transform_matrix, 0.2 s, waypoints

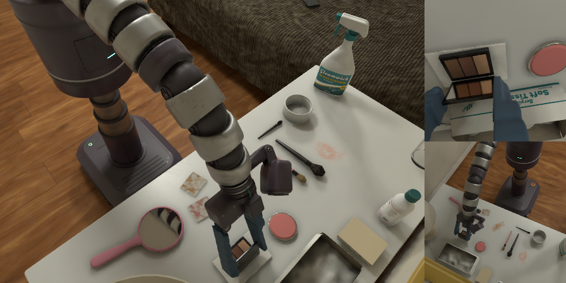R 856 -35 54, 45 0 -89, 0 100 0, 73. Camera 947 -255 745, -44 39 -81, 66 75 0
matrix: -0.893 -0.002 0.451 0.856 -0.001 1.000 0.003 -0.035 -0.451 0.003 -0.893 0.054; gripper: 0.073

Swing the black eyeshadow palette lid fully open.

matrix: -0.892 0.003 0.452 0.857 0.003 1.000 -0.001 -0.036 -0.452 0.000 -0.892 0.055; gripper: 0.064
